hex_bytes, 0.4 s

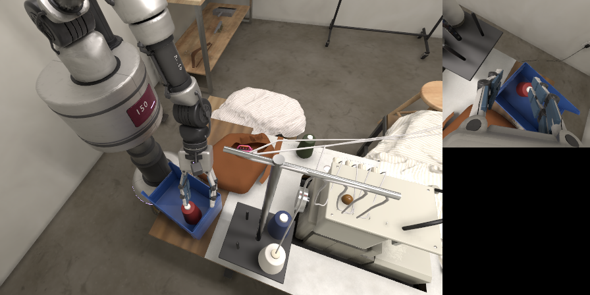R -113 615 246, -4 86 -51, -100 0 8, 65. Camera 810, -7 83 56, 100 8 0

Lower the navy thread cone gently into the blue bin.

9273C8633A2384852475A
